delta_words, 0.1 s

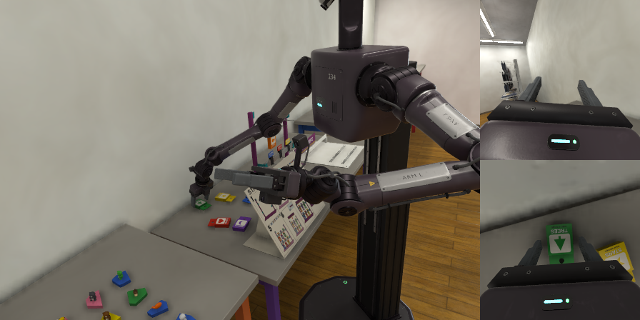R -288 776 1372, -27 93 26, 70 0 72, 74. L -48 256 531, -85 -38 -37, -47 23 85, 74. Base. Camera 800, -4 39 92, 99 11 0

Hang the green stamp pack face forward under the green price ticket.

R left 3 down 11 away 3 tipaway 0 L right 1 tipaway 0 B500500500
